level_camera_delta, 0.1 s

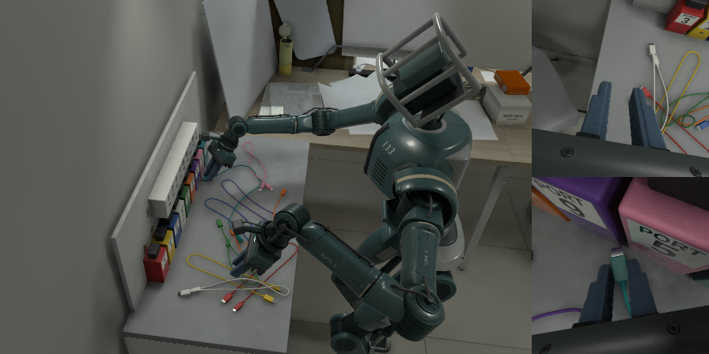R -183 1159 1350, -49 82 -29, -50 0 86, 15. L -50 914 741, -56 82 7, 13 0 99, 20. Base. Camera 1175, 1 65 76, 100 -2 0

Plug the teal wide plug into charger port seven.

R500492500500500500485 B500500500
